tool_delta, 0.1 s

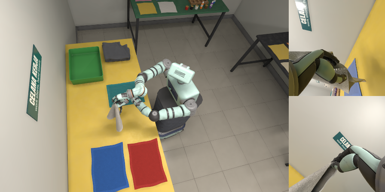R -113 1065 542, -60 79 -16, -76 -62 -20, 0, tips 14 36 104, 18 42 105, 3 40 105. L -111 1359 589, -10 74 -66, 79 46 40, 41, tips 13 -13 104, 17 -66 105, 4 -68 105. Base. Camera 1532, 8 87 49, 100 -9 0

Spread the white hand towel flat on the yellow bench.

R500500500500500500500t506539472i495470480m502486491 L499500501501497500501t500502500i500498500m500502500 B500500500
